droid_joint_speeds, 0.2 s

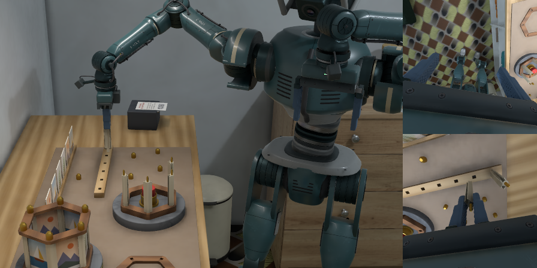R joints 62 126 -90 102 -78 65 -142, 137 -634 149, 0 0 -100, -91 -42 0, 14. L joints 132 20 -112 73 -51 97 -133, 486 113 439, 0 0 -100, 0 -100 0, 110. Torso joints 476. Base. Camera 1663 298 934, -84 -33 -42, -38 93 2

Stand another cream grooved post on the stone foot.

[-0.17, 0.03, 0.49, 0.60, -0.07, 0.19, 0.68, 0.91, 0.00, -0.01, 0.00, -0.01, 0.00, 0.00, 0.00, 0.00, 0.000, 0.000, 0.000, 0.00]
